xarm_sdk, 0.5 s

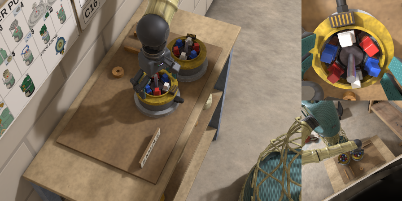R 638 -33 93, 0 0 -100, 70 71 0, 112. Camera 489 718 1105, 13 -56 -82, -99 -15 -5
arm.set_servo_cartesian([638.1, -33.0, 93.1, 179.9, 0.0, 135.3])
arm.set_gripper_position(848)

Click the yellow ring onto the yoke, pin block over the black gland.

arm.set_servo_cartesian([637.6, -33.7, 112.0, 179.1, 0.5, 135.2])
arm.set_gripper_position(846)
